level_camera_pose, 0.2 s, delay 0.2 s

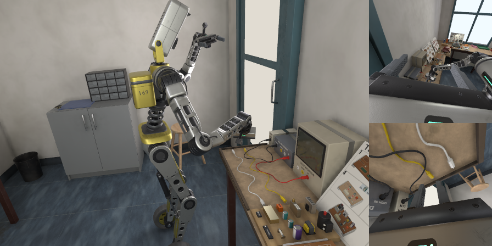R 283 600 1139, 16 87 47, -95 0 33, 28. L 166 79 1422, 36 13 -92, -93 16 -34, 110. Base. Camera 666, -3 37 93, 100 9 0
R571650535516587547405500533028 L542520606536513408407516466110 B500500500

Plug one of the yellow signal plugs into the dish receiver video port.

R571651535516587547405500531028 L541520606
